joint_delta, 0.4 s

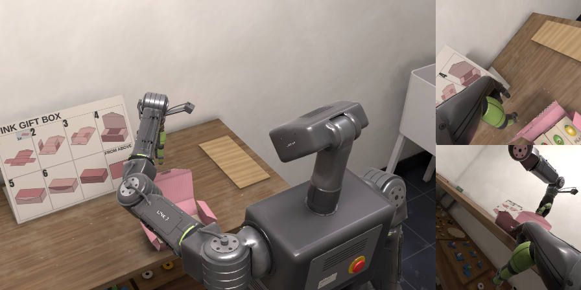R joints -21 4 -33 109 35 -6 -42, 354 67 -24, 59 44 -67, 55 39 74, 72, tips 15 -12 123, 16 105 124, 6 44 74, -10 40 66, -22 39 60. L joints 80 10 -58 56 56 -90 22, 620 72 175, -30 8 -95, -92 25 31, 22, tips 15 -21 124, 15 -73 126, 6 -44 74, -10 -40 66, -22 -39 60. Torso joints 451. Base. Camera -503 637 1166, 66 -46 -60, -54 -84 5

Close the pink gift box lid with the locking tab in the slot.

R506495498491499502499500t501501500i500500500m500500501r500500501l500500500 L480444488360498533437500t500500500i500500500m500501500r500500500l500500500 B500500500
